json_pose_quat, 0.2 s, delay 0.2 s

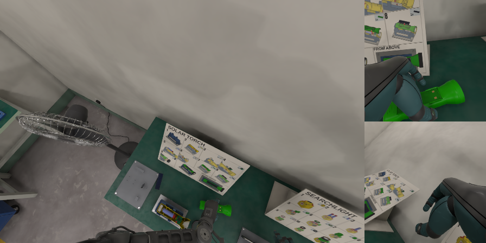R 55 -399 999, 72 27 -64, 57 30 76, 17, tips 15 24 124, 15 69 125, 6 44 75, -10 40 66. L 116 -191 827, -2 -42 -91, -100 7 0, 36, tips 15 -12 124, 15 -82 126, 7 -43 74, -10 -40 66. Base. Head 6 69. Camera 216 6 1789, 36 4 -93, 10 -99 0
{"right": {"position": [0.055, -0.399, 0.999], "rotation": [0.257, 0.485, 0.765, 0.337], "gripper": 0.017, "thumb": [0.015, 0.024, 0.124], "index": [0.015, 0.069, 0.125], "middle": [0.006, 0.044, 0.075], "ring": [-0.010, 0.040, 0.066]}, "left": {"position": [0.116, -0.191, 0.827], "rotation": [0.155, 0.667, -0.714, 0.147], "gripper": 0.036, "thumb": [0.015, -0.012, 0.124], "index": [0.015, -0.082, 0.126], "middle": [0.007, -0.043, 0.074], "ring": [-0.010, -0.040, 0.066]}, "base": [0.000, 0.000, 0.000], "head": [0.100, 1.201]}

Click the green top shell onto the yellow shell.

{"right": {"middle": [0.006, 0.044, 0.074]}, "left": {"position": [0.116, -0.191, 0.817], "rotation": [0.159, 0.664, -0.716, 0.144], "gripper": 0.030, "thumb": [0.015, -0.014, 0.124], "index": [0.015, -0.080, 0.125], "middle": [0.007, -0.043, 0.073], "ring": [-0.010, -0.040, 0.067]}, "head": [0.099, 1.201]}
